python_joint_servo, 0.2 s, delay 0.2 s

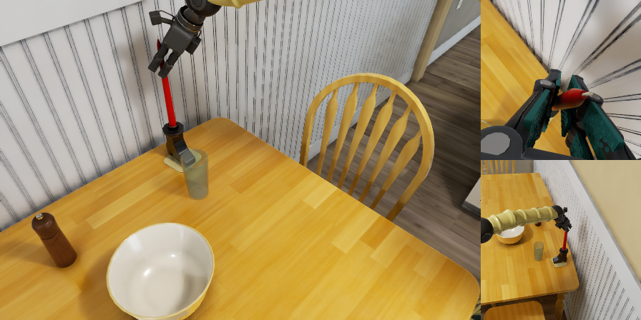R joints 117 16 -5 45 1 -37 -8, 1111 -517 326, 56 -10 -82, -17 -99 0, 13. Torso joints 682. Camera 897 353 827, 0 -72 -70, -100 0 0
arm.servo_j([2.043, 0.279, -0.079, 0.777, 0.026, -0.641, -0.147])
arm.gripper.move(0.013)
torso.move(0.682)

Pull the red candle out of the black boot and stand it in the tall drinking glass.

arm.servo_j([2.051, 0.278, -0.081, 0.777, 0.025, -0.648, -0.145])
arm.gripper.move(0.007)
